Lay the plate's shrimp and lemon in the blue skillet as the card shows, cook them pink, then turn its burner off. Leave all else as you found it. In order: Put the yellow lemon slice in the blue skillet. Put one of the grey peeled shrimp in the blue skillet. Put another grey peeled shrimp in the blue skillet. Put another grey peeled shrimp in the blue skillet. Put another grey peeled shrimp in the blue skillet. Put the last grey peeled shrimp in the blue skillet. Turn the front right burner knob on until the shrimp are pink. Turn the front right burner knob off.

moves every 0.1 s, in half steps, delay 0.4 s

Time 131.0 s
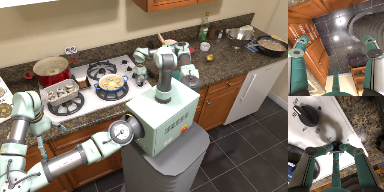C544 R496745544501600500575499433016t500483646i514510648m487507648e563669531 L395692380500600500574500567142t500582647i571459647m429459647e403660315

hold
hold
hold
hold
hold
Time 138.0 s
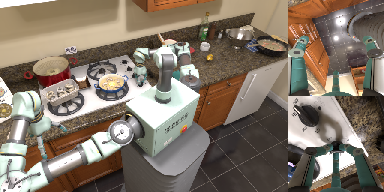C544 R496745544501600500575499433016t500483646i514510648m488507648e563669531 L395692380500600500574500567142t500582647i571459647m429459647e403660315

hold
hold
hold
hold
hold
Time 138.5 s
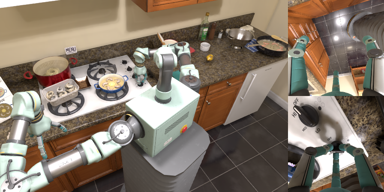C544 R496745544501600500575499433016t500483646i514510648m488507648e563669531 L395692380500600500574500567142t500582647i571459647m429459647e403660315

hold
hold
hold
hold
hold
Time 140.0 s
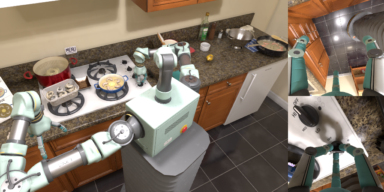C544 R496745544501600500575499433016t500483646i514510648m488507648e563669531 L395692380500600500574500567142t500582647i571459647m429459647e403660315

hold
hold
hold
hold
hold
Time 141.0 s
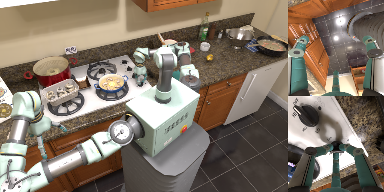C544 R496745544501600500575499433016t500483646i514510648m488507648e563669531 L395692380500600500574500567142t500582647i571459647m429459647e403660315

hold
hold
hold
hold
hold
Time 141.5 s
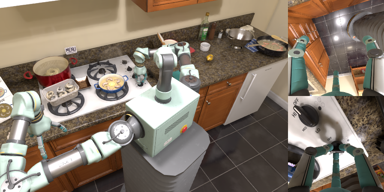C544 R496745544501600500575499433016t500483646i514510648m488507648e563669531 L395692380500600500574500567142t500582647i571459647m429459647e403660315

hold
hold
hold
hold
hold
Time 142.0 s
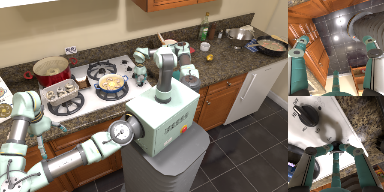C544 R496745544501600500575499433016t500483646i514510648m488507648e563669531 L395692380500600500574500567142t500582647i571459647m429459647e403660315

hold
hold
hold
hold
hold
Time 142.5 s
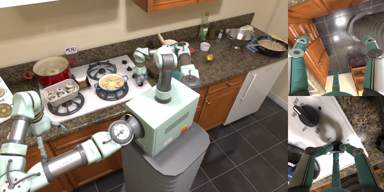C544 R496745544501600500575499433016t500483646i514510648m488507648e563669531 L395692380500600500574500567142t500582647i571459647m429459647e403660315

hold
hold
hold
hold
hold
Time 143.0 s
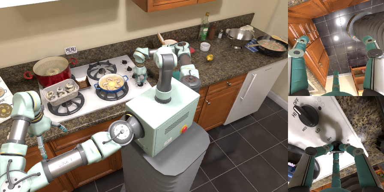C544 R496745544501600500575499433016t500483646i514510648m488507648e563669531 L395692380500600500574500567142t500582647i571459647m429459647e403660315

hold
hold
hold
hold
hold
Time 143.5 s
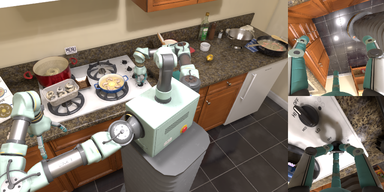C544 R496745544501600500575499433016t500483646i514510648m488507648e563669531 L395692380500600500574500567142t500582647i571459647m429459647e403660315

hold
hold
hold
hold
hold
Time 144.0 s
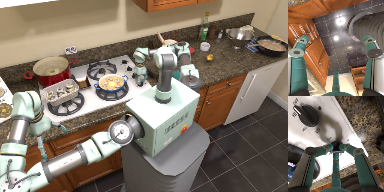C544 R496745544501600500575499433016t500483646i514510648m488507648e563669531 L395692380500600500574500567142t500582647i571459647m429459647e403660315

hold
hold
hold
hold
hold
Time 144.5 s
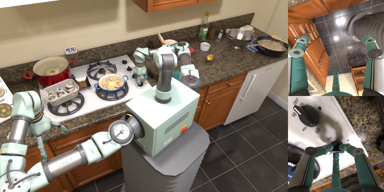C544 R496745544501600500575499433016t500483646i514510648m488507648e563669531 L395692380500600500574500567142t500582647i571459647m429459647e403660315

hold
hold
hold
hold
hold
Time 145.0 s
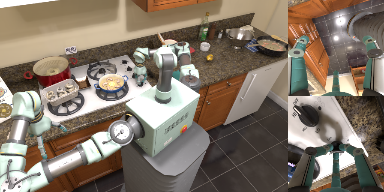C544 R496745544501600500575499433016t500483646i514510648m488507648e563669531 L395692380500600500574500567142t500582647i571459647m429459647e403660315

hold
hold
hold
hold
hold
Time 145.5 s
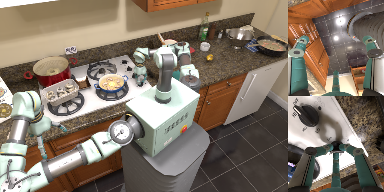C544 R496745544501600500575499433016t500483646i514510648m488507648e563669531 L395692380500600500574500567142t500582647i571459647m429459647e403660315

hold
hold
hold
hold
hold
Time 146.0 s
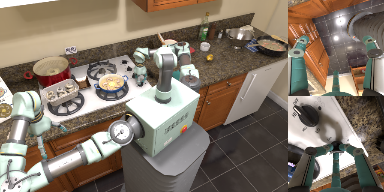C544 R496745544501600500575499433016t500483646i514510648m488507648e563669531 L395692380500600500574500567142t500582647i571459647m429459647e403660315

hold
hold
hold
hold
hold
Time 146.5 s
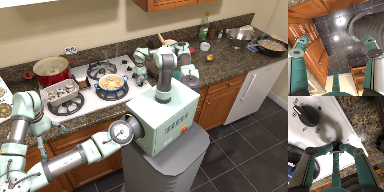C544 R496745544501600500575499433016t500483646i514510648m488507648e563669531 L395692380500600500574500567142t500582647i571459647m429459647e403660315

hold
hold
hold
hold
hold
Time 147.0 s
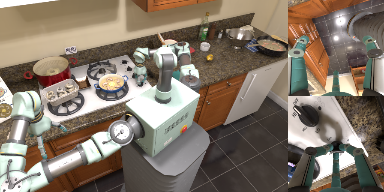C544 R496745544501600500575499433016t500483646i514510648m488507648e563669531 L395692380500600500574500567142t500582647i571459647m429459647e403660315

hold
hold
hold
hold
hold
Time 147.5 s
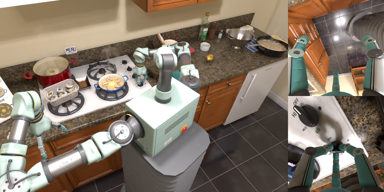C544 R496745544501600500575499433016t500483646i514510648m488507648e563669531 L395692380500600500574500567142t500582647i571459647m429459647e403660315

hold
hold
hold
hold
hold
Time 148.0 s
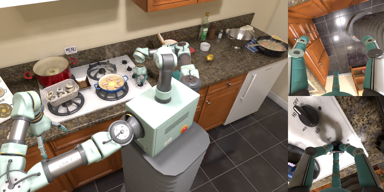C544 R496745544501600500575499433016t500483646i514510648m488507648e563669531 L395692380500600500574500567142t500582647i571459647m429459647e403660315

hold
hold
hold
hold
hold
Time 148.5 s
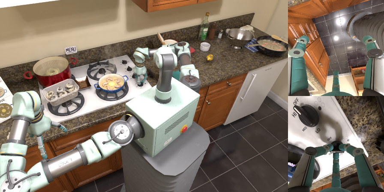C544 R496745544501600500575499433016t500483646i514510648m488507648e563669531 L395692380500600500574500567142t500582647i571459647m429459647e403660315

hold
hold
hold
hold
hold
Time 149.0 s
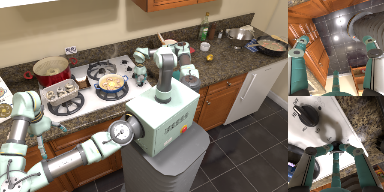C544 R496745544501600500575499433016t500483646i514510648m488507648e563669531 L395692380500600500574500567142t500582647i571459647m429459647e403660315

hold
hold
hold
hold
hold
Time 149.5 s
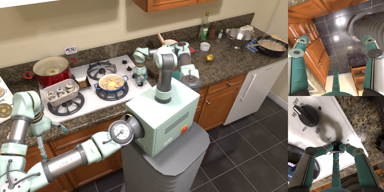C544 R496745544501600500575499433016t500483646i514510648m488507648e563669531 L395692380500600500574500567142t500582647i571459647m429459647e403660315

hold
hold
hold
hold
hold
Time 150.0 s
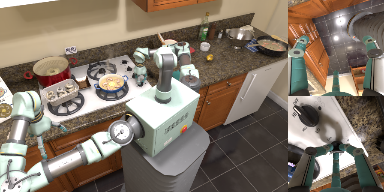C544 R496745544501600500575499433016t500483646i514510648m488507648e563669531 L395692380500600500574500567142t500582647i571459647m429459647e403660315

hold
hold
hold
hold
hold
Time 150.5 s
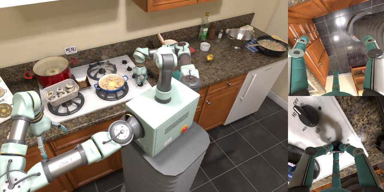C544 R496745544501600500575499433016t500483646i514510648m488507648e563669531 L395692380500600500574500567142t500582647i571459647m429459647e403660315

hold
hold
hold
hold
hold
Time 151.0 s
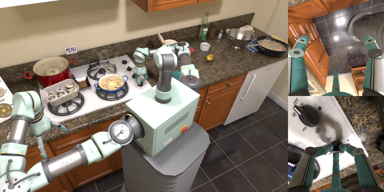C544 R496745544501600500575499433016t500483646i514510648m488507648e563669531 L395692380500600500574500567142t500582647i571459647m429459647e403660315

hold
hold
hold
hold
hold
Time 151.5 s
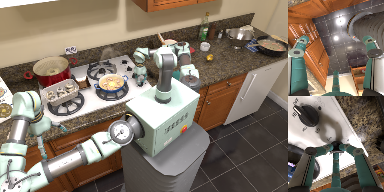C544 R496745544501600500575499433016t500483646i514510648m488507648e563669531 L395692380500600500574500567142t500582647i571459647m429459647e403660315

hold
hold
hold
hold
hold
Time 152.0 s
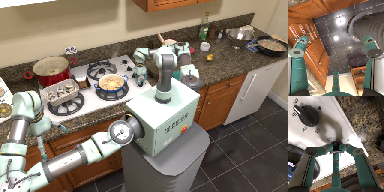C544 R496745544501600500575499433016t500483646i514510648m488507648e563669531 L395692380500600500574500567142t500582647i571459647m429459647e403660315

hold
hold
hold
hold
hold
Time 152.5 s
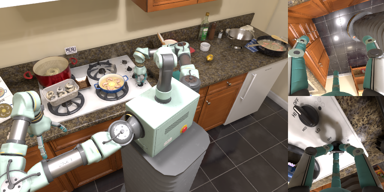C544 R496745544501600500575499433016t500483646i514510648m488507648e563669531 L395692380500600500574500567142t500582647i571459647m429459647e403660315

hold
hold
hold
hold
hold
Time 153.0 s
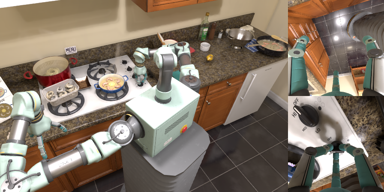C544 R496745544501600500575499433016t500483646i514510648m488507648e563669531 L395692380500600500574500567142t500582647i571459647m429459647e403660315

hold
hold
hold
hold
hold
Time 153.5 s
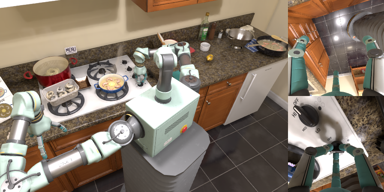C544 R496745544501600500575499433016t500483646i514510648m488507648e563669531 L395692380500600500574500567142t500582647i571459647m429459647e403660315

hold
hold
hold
hold
hold
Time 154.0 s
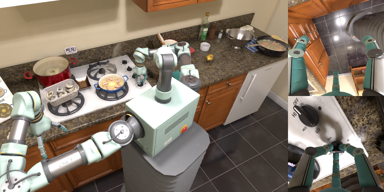C544 R496745544501600500575499433016t500483646i514510648m488507648e563669531 L395692380500600500574500567142t500582647i571459647m429459647e403660315

hold
hold
hold
hold
hold
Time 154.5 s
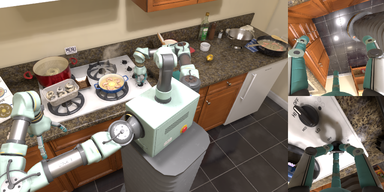C544 R496745544501600500575499433016t500483646i514510648m488507648e563669531 L395692380500600500574500567142t500582647i571459647m429459647e403660315

hold
hold
hold
hold
hold
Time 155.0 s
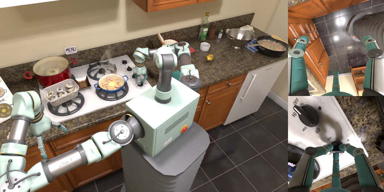C544 R496745544501600500575499433016t500483646i514510648m488507648e563669531 L395692380500600500574500567142t500582647i571459647m429459647e403660315

hold
hold
hold
hold
hold
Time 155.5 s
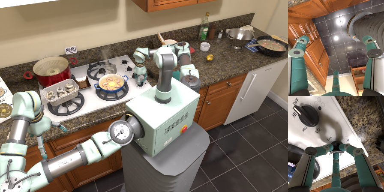C544 R496745544501600500575499433016t500483646i514510648m488507648e563669531 L395692380500600500574500567142t500582647i571459647m429459647e403660315

hold
hold
hold
hold
hold
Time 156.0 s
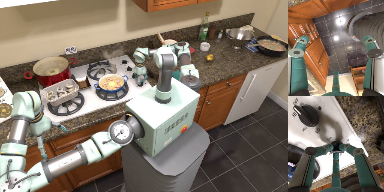C544 R496745544501600500575499433016t500483646i514510648m488507648e563669531 L395692380500600500574500567142t500582647i571459647m429459647e403660315

hold
hold
hold
hold
hold
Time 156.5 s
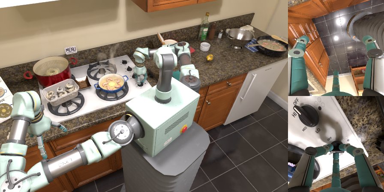C544 R496745544501600500575499433016t500483646i514510648m488507648e563669531 L395692380500600500574500567142t500582647i571459647m429459647e403660315

hold
hold
hold
hold
hold
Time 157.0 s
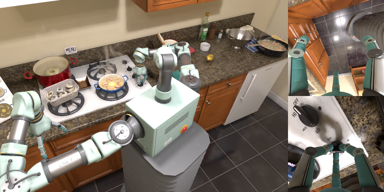C544 R496745544501600500575499433016t500483646i514510648m488507648e563669531 L395692380500600500574500567142t500582647i571459647m429459647e403660315

hold
hold
hold
hold
hold
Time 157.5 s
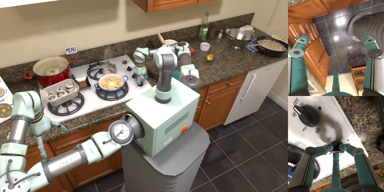C544 R496745544501600500575499433016t500483646i514510648m488507648e563669531 L395692380500600500574500567142t500582647i571459647m429459647e403660315

hold
hold
hold
hold
hold
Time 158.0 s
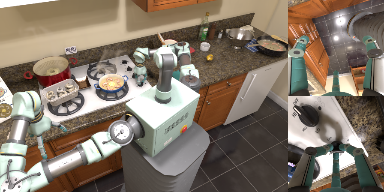C544 R496745544501600500575499433016t500483646i514510648m488507648e563669531 L395692380500600500574500567142t500582647i571459647m429459647e403660315

hold
hold
hold
hold
hold
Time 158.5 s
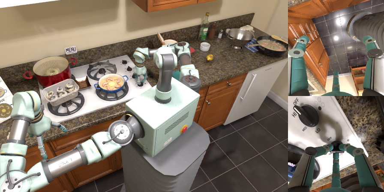C544 R496745544501600500575499433016t500483646i514510648m488507648e563669531 L395692380500600500574500567142t500582647i571459647m429459647e403660315

hold
hold
hold
hold
hold
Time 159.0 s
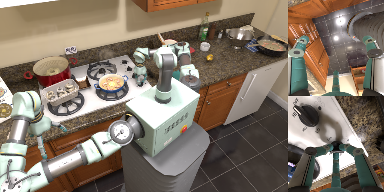C544 R496745544501600500575499433016t500483646i514510648m488507648e563669531 L395692380500600500574500567142t500582647i571459647m429459647e403660315

hold
hold
hold
hold
hold
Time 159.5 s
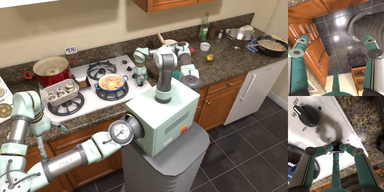C544 R496745544501600500575499433016t500483646i514510648m488507648e563669531 L395692380500600500574500567142t500582647i571459647m429459647e403660315

hold
hold
hold
hold
hold
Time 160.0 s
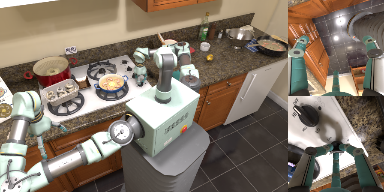C544 R496745544501600500575499433016t500483646i514510648m488507648e563669531 L395692380500600500574500567142t500582647i571459647m429459647e403660315

hold
hold
hold
hold
hold
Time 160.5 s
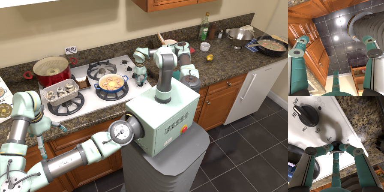C544 R496745544501600500575499433016t500483646i514510648m488507648e563669531 L395692380500600500574500567142t500582647i571459647m429459647e403660315

hold
hold
hold
hold
hold
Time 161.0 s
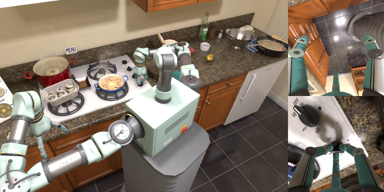C544 R496745544501600500575499433016t500483646i514510648m488507648e563669531 L395692380500600500574500567142t500582647i571459647m429459647e403660315

hold
hold
hold
hold
hold
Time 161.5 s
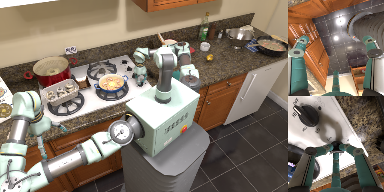C544 R496745544501600500575499433016t500483646i514510648m488507648e563669531 L395692380500600500574500567142t500582647i571459647m429459647e403660315

hold
hold
hold
R501502494500508502500
R503502492500516502500
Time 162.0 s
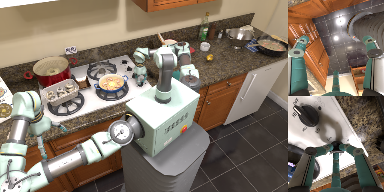C544 R496745544501600500575499433016t500483646i514510648m488507648e563669531 L395692380500600500574500567142t500582647i571459647m429459647e403660315

R503504492500526502500
R503504492500536500500
R503502492500542500500i500500498m500500498
R503502492500544500500i502501498
R503502492500544500500i503503498m498501498
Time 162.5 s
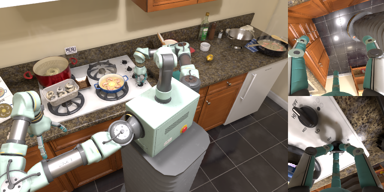C544 R496745544500600500571500430016t500483646i515509648m488507648e564670531 L395692380500600500574500567142t500582647i571459647m429459647e403660315

R505500493500546500500i499504498m499499498
R505500493498546500500i495506498m500498498
R505498493498546500500t500504498i491508499m501498500
R505498491498546500500
R503498490500544500500
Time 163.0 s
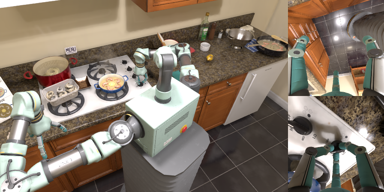C544 R496745544500600501549501413017t500486644i519507646m487508646e565671531 L395692380500600500574500567142t500582647i571459647m429459647e403660315

R503498488500544500500i498501501m503500501
R501498488498544500500i497501502m505500501
R501500488498546500500i494502502m507501501
R503500490498546498500i492506501m507502500
R503502490500538498500i490509500m508502499
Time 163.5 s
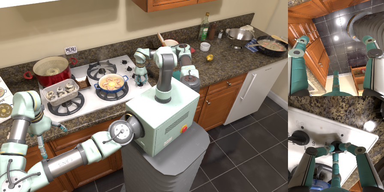C544 R497745544499600501519501402016t500486644i516508646m486506646e565673531 L395692380500600500574500567142t500582647i571459647m429459647e403660315

R501504492500530500500i491510498m507501497
R501504492498518500500
R499504492498510500500
Ri500503498m500498498
Ri501505498m499498497
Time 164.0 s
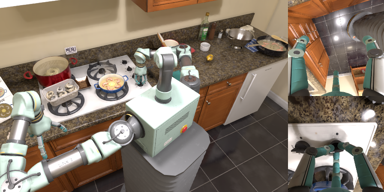C544 R497745544500600501489501401014t500486644i516505648m489508648e566674531 L395692380500600500574500567142t500582647i571459647m429459647e403660315

Ri502507498m499497497
Ri500509499m500497497
R499498492t500502499i499503500m501499499
Rt500500501i498497501m501501501
R497494492t500498500i500498501m500502502
